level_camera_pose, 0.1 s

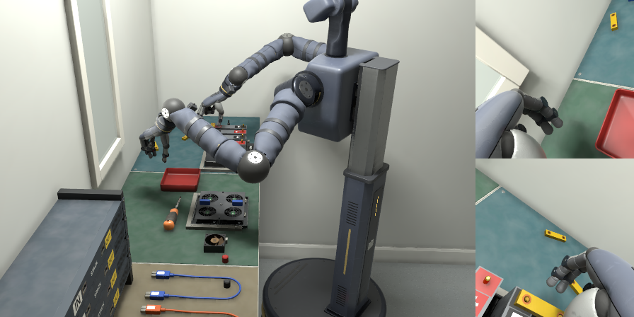R -104 752 1833, -2 100 -2, -99 -1 10, 42, tips 15 18 124, 23 75 126, 7 75 125, -10 41 64, -22 39 58. L -264 724 1471, 0 100 0, 78 0 -63, 42, tips 15 -19 124, 24 -75 126, 6 -75 125, -10 -41 66, -21 -39 59. Base. Camera 874, 0 45 90, 100 0 0
R474688708498600498401499510042t500500500i500500500m500500500r500500500l500500500 L434681618500600500578500437042t500500500i500500500m500500500r500500500l500500500 B500500500

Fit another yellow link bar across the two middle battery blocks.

R469684714498600498401499516042i500501500r500500501l501500501 Lm501500500
